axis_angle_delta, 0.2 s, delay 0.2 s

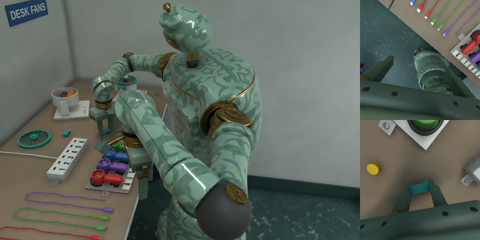R 397 -282 28, 1 1 -100, 90 44 1, 38. L 369 235 205, 0 0 -100, 0 -100 0, 110. Base. Camera 478 758 707, -33 -79 -51, -94 35 7

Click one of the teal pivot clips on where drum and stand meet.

right position: 4.7 -5.6 6.0; rotation: -0.01 0.05 -1.00 9.6; gripper: 2.9
left position: 0.0 0.0 0.0
base: 0.0 0.0 0.0
